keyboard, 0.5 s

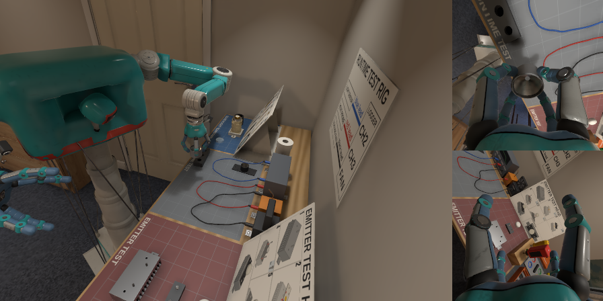R -331 353 299, 93 34 14, 19 -12 -98, 126, tips 0 -73 123, 72 0 123, 0 72 123, -72 0 123. L -96 523 737, 0 100 0, 99 0 15, 45, tips 0 29 123, 29 0 122, 0 -29 123, -29 0 122. Base. Camera 664, 3 58 82, 100 -5 0

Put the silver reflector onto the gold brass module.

L> d52 r10 w108 q4 x15
